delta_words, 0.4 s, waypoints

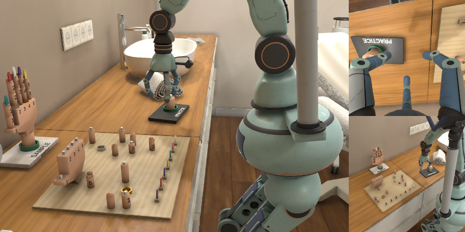R -40 367 1158, -1 100 1, -72 0 -69, 76, tips 0 -46 146, 40 23 146, -40 23 146. Base. Camera 482, 0 36 93, 100 1 0

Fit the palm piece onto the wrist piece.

R left 59 up 24 near 145 tipnear 1 ccw 3 open 1t500500500i500500500m500500500 B500500500
